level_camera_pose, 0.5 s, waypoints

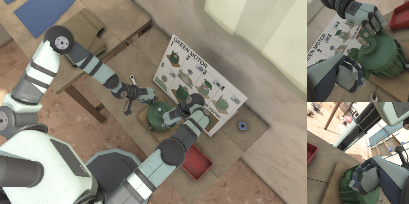R -3 1016 259, -4 100 -2, -96 -5 -27, 4, tips 15 26 90, 15 48 92, 6 37 53, -8 35 47. L -97 1014 371, 4 100 -1, -96 4 -26, 3, tips 15 -27 90, 17 -49 92, 5 -38 53, -9 -36 47. Base. Camera 1136, -7 94 34, 100 8 0
R499754315496600498404495473004t500500500i500500500m500500500r500500500 L476753343504600499404504474003t500500500i500500500m500500500r500500500 B500500500

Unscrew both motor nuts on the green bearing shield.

R499754314499600495463495407000t500505498i501493496m500500501 L475754343500600503461503408000t500496498i501507496
